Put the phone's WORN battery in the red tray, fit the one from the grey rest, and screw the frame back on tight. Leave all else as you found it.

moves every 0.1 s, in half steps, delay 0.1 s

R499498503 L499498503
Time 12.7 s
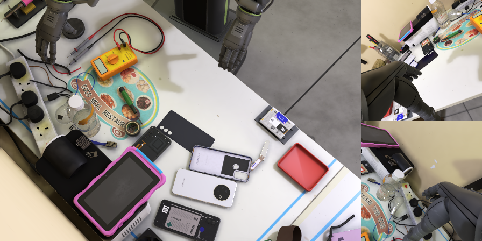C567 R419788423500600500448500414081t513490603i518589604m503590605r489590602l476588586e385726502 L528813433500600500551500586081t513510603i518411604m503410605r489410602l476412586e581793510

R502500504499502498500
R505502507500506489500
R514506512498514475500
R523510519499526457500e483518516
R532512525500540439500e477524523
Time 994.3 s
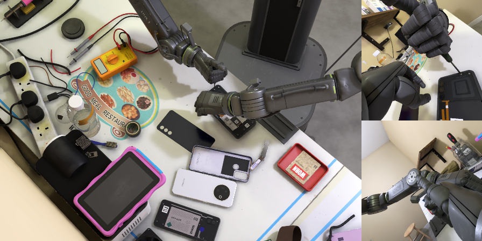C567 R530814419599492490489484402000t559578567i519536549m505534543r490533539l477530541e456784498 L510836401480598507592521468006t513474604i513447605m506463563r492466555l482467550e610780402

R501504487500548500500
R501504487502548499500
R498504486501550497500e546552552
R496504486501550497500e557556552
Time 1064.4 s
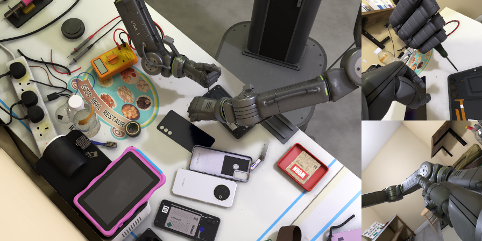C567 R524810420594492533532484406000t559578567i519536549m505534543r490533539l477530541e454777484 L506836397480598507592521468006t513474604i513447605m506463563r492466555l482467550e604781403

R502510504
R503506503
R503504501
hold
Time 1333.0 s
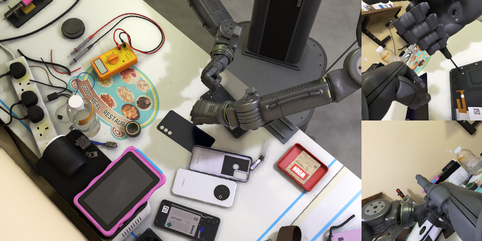C567 R524811402555492417417483447000t559578567i519535549m505534543r490533539l477530541e484809514 L507836394480598507592521468006t513474604i513447605m506463563r492466555l482467550e605778401

R524504542503370501500
R510508544503370503500
R498508546504370505500
R490508548502368506500
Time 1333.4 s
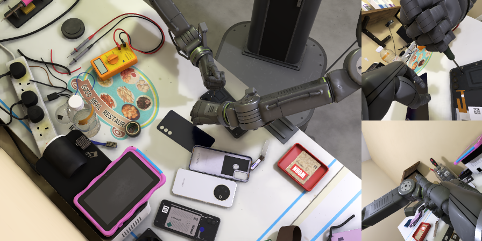C567 R529811410597491476475482405000t559578567i519535549m505534543r490533539l477530541e457786496 L507836394480598507592521468006t513474604i513447605m506463563r492466555l482467550e605778401

R486510549503372507500
R487510536506406508500
R491508521
R498504510
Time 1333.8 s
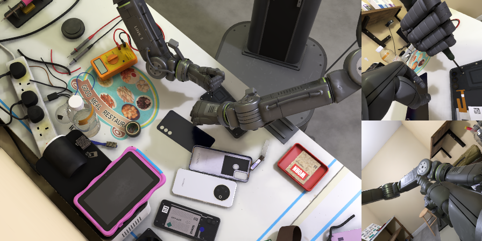C567 R527813418594494532531484406000t559578567i519535549m505534543r490533539l477530541e455776479 L507836394480598507592521468006t513474604i513447605m506463563r492466555l482467550e605778401

R502504504
hold
R503504501
hold
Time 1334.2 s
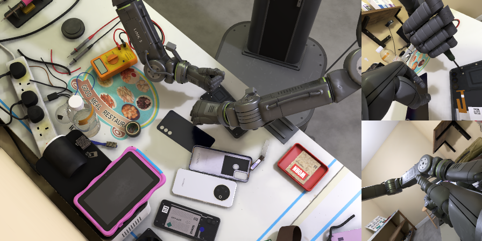C567 R527814419594494535534484407000t559578567i519535549m505534543r490533539l477530541e456776478 L507836394480598507592521468006t513474604i513447605m506463563r492466555l482467550e605778401

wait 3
R502500499
R502502499
R500504500
R501506497500508500500
R502506495499518498500
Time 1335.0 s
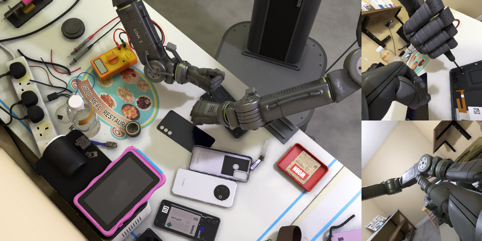C567 R527814419594495535534484407000t559578567i519536549m505534544r490533539l477530541e456776478 L507836394480598507592521468006t513474604i513447605m506463563r492466555l482467550e605778401

R505504491499530498500
R506502489501538497500
R505502487501544497500
R505504487501546497500
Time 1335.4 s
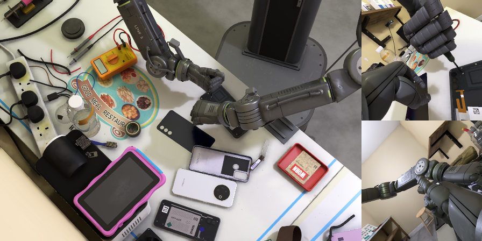C567 R527814417598495518517484403000t559578567i519536549m505534544r490533539l477530541e455778484 L507836394480598507592521468006t513474604i513447605m506463563r492466555l482467550e605778402

R505504485501548497500
R505504485500548500500
R503504486500548500500
R501502487501548497500
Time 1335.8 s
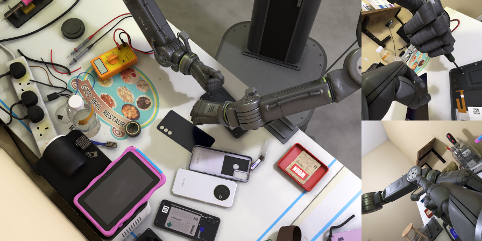C567 R528814413599495490490483402000t559578567i519536549m505534544r490533539l477530541e456783493 L507836394480598507592521468006t513474604i513447605m506463563r492466555l482467550e605778402

R498502486501548497500e525544550
R498502486501548497500
R498502486499548498500
R496502486499550498500
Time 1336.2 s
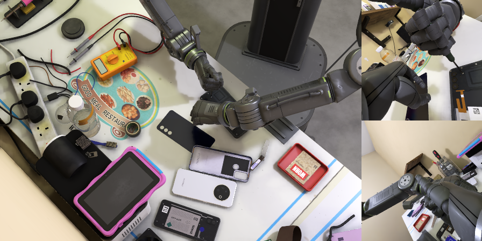C567 R527814409593495463463484409000t559578567i519536549m505534543r490533539l477530541e460791502 L507836394480598507592521468006t513474604i513447605m506463563r492466555l482467550e605778401

R496502486499550498500
R495502487499552498500
R492502486499554498500
R490502487501556497500
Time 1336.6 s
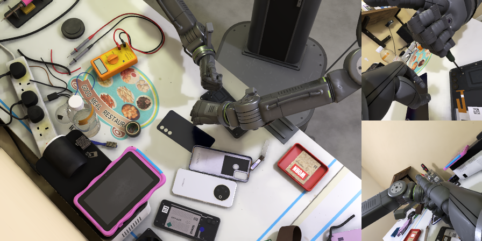C567 R526814406578495438438483423000t559578567i519536549m505534543r490533539l477530541e473802512 L507836394480598507592521468006t513474604i513447605m506463563r492466555l482467550e605778401

R488504488501558497500e598558533
R488504488502558499500
R487504490502558499500
R485504491502558499500
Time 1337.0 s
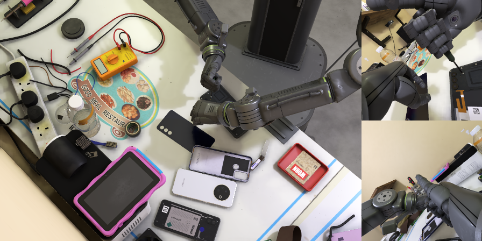C567 R523814402554495416417483447000t559578567i519536549m505534543r490533539l477530541e489811516 L507836394480598507592521468006t513474604i513447605m506463563r492466555l482467550e605778401

R484504494499558498500
R484502494499558498500
R483502496499556498500
R483504496499556498500e577520466
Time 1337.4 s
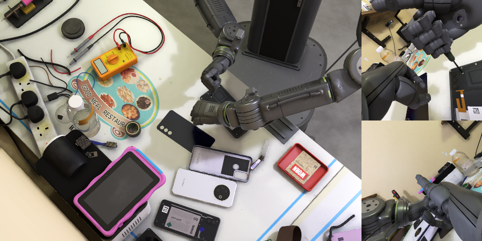C567 R519814400524495403404483477000t559578567i519535549m505534544r490533539l477530541e505816515 L507836394480598507592521468006t513474604i513447605m506463563r492466555l482467550e605778401

R482504499499558498500e563514454
R482502499499558498500e566512451
R483502501499556498500e580508458
R486502502499552498500
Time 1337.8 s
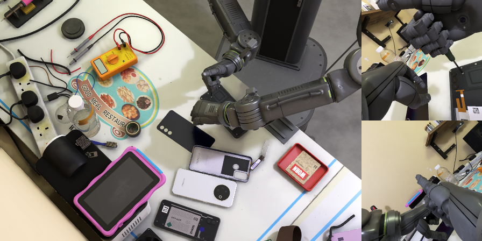C567 R515814400491495401402484510000t559578567i519536549m505534544r490533539l477530541e517818508 L507836394480598507592521468006t513474604i513447605m506463563r492466555l482467550e605778401

R486504504499544498500
R489502505500536500500
R493498503500524500500
R496494502e505500481
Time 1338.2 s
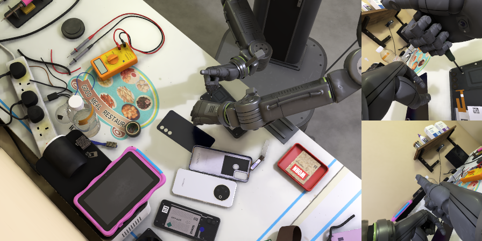C567 R512814400467495406407483533000t559578567i519535549m505534544r490533539l477530541e526818503 L508836394480598507592521468006t513474604i513447605m506463563r492466555l482467550e605778401

R498490501e493500488
R498488501
R499490503
hold
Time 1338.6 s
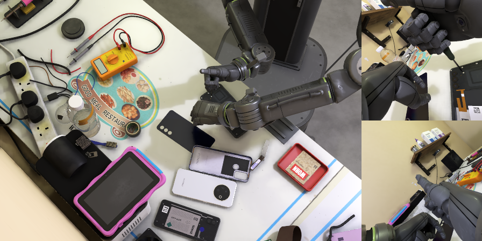C567 R511813400464495407408484537000t559578567i519535549m505534543r490533539l477530541e525818501 L507836394480598507592521468006t513474604i513447605m506463563r492466555l482467550e605778401

R501498502
hold
hold
R513496501500458500500e460500545
R529496501500414500500e411496583
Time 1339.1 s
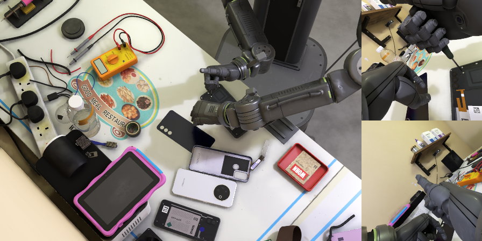C567 R512812399468495405407484532000t559578567i519535549m505534543r490533539l477530541e524819503 L508836394480598507592521468006t513474604i513447605m506463563r492466555l482467550e605778401

R541496509499382498500
R545496518499372498500
R543496525498370501500
R541498531498368501500
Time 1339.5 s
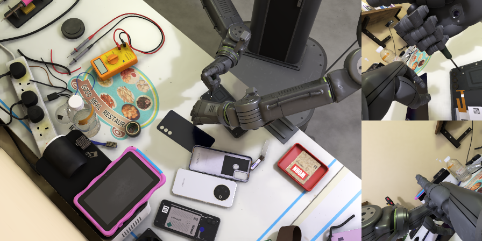C567 R521812401538493408408484464000t559578567i519535549m505534543r490533539l477530541e497814516 L507836394480598507592521468006t513474604i513447605m506463563r492466555l482467550e605778401

R534500535501368502500e272376444
R526504541503370503500e288348394
R510506546503372503500
R497508549503370503500
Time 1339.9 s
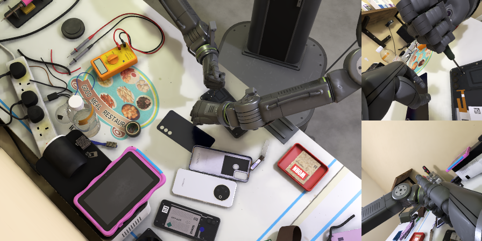C567 R529811408591492459458482411000t559578567i519535549m505534543r490533539l477530541e462792503 L507836394480598507592521468006t513474604i513447605m506463563r492466555l482467550e605778401

R489508550504368505500
R486510549505372507500
R487510536506406508500
R491508521
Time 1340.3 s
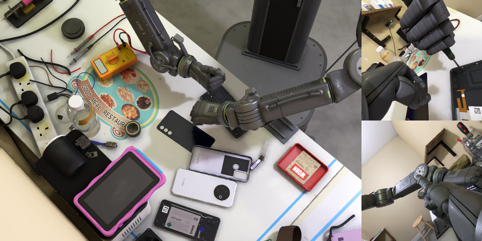C567 R527813418596493527525483405000t559578567i519535549m505534543r490533539l477530541e455777481 L507836394480598507592521468006t513474604i513447605m506463563r492466555l482467550e605778401

R498504510
R502504506
R503504501
hold
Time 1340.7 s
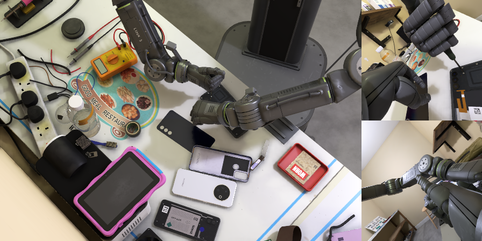C567 R527814419594494534533484407000t559578567i519535549m505534543r490533539l477530541e455776478 L507836394480598507592521468006t513474604i513447605m506463563r492466555l482467550e605778401

hold
R503500501
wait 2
R503496501
R503492501
hold
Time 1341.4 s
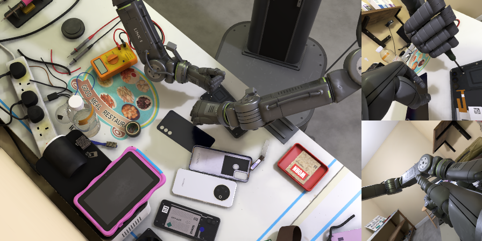C567 R527814419594495535533484407000t559578567i519535549m505534543r490533539l477530541e455776478 L507836394480598507592521468006t513474604i513447605m506463563r492466555l482467550e605778401

R501492502
hold
R502498499
hold
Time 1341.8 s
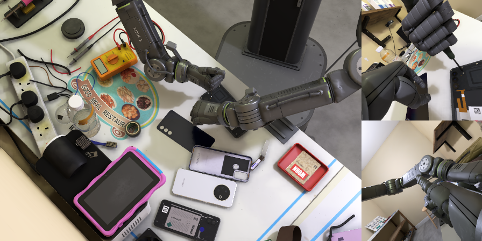C567 R527813419594494535533484407000t559578567i519535549m505534543r490533539l477530541e455776478 L507836394480598507592521468006t513474604i513447605m506463563r492466555l482467550e605778401

R503502501
R503502501
R503504501
R503504501
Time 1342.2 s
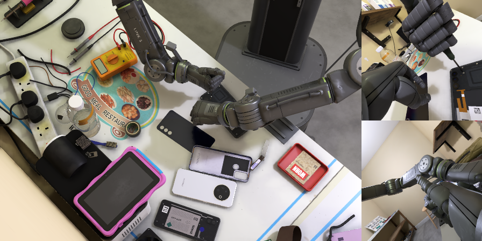C567 R527813419594494535533484407000t559578567i519535549m505534543r490533539l477530541e455776478 L507836394480598507592521468006t513474604i513447605m506463563r492466555l482467550e605778401

R503504501
hold
hold
hold
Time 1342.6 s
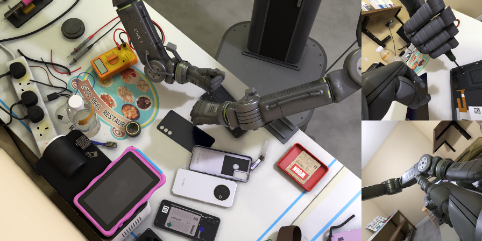C567 R527814419594495535533484407000t559578567i519535549m505534543r490533539l477530541e456776478 L507836394480598507592521468006t513474604i513447605m506463563r492466555l482467550e605778401

R501502502
R501504502
R502504499500508500500
R504504494500520500500
R505504491499532498500
R506504489501540497500
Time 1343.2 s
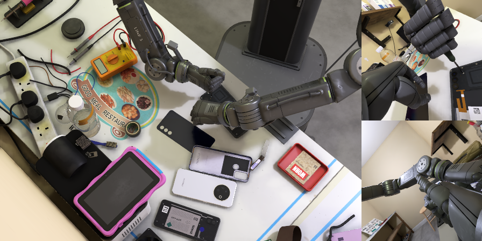C567 R527814418596495526525484405000t559578567i519536549m505534544r490533539l477530541e455777481 L507836394480598507592521468006t513474604i513447605m506463563r492466555l482467550e605778401

R505504487502546499500
R505504485502548499500
R503504486502550499500
R503504486501550497500
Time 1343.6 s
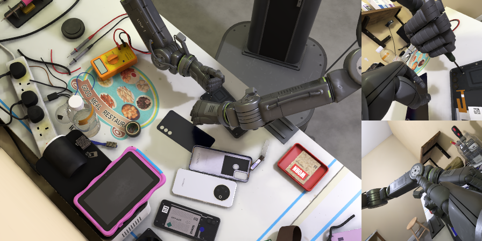C567 R528814414600495499498484401000t559578567i519536549m505534544r490533539l477530541e455781490 L507836394480598507592521468006t513474604i513447605m506463563r492466555l482467550e605778401

R500504485501550497500
R500504485499550498500
R500502485499550498500
R498502486499550498500e541556557
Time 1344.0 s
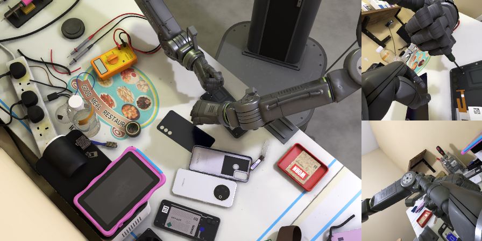C567 R528814410595495470470483406000t559578567i519536549m505534544r490533539l477530541e458788500 L507836394480598507592521468006t513474604i513447605m506463563r492466555l482467550e605778401

R496504486501552497500e553562558
R496504484501554497500
R494504485499554498500
R492502486499556498500
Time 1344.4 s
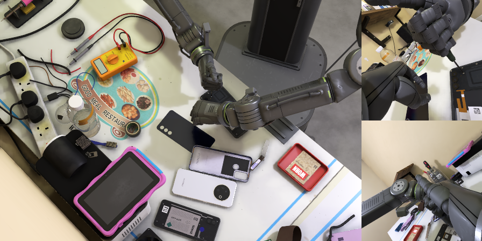C567 R526814406582495443443484419000t559578567i519536549m505534543r490533539l477530541e468799510 L507836394480598507592521468006t513474604i513447605m506463563r492466555l482467550e605778401

R490502487499558498500
R489502485499560498500
R486504486502562499500
R486504488502562499500
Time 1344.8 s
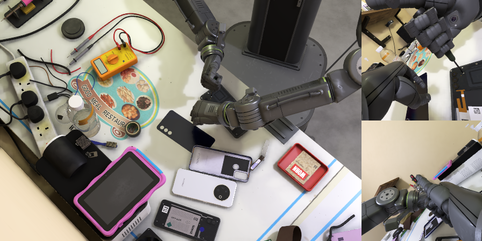C567 R524814403558495419419483443000t559578567i519536549m505534543r490533539l477530541e487810517 L507836394480598507592521468006t513474604i513447605m506463563r492466555l482467550e605778401

R485504491502562499500
R484504492499562498500
R482504494499562498500e599526482
R482504494499560498500e582520468
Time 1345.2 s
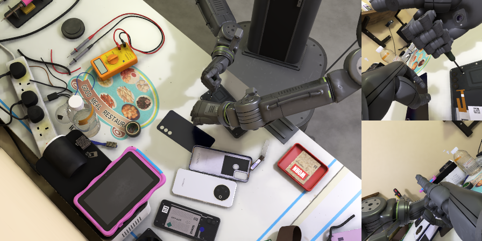C567 R520814401526495404405484475000t559578567i519536549m505534544r490533539l477530541e506816517 L507836394480598507592521468006t513474604i513447605m506463563r492466555l482467550e605778401

R481504497499560498500e568516456
R481502497499560498500e571512453
R481502501499562498500e577508450
R481502501499560498500
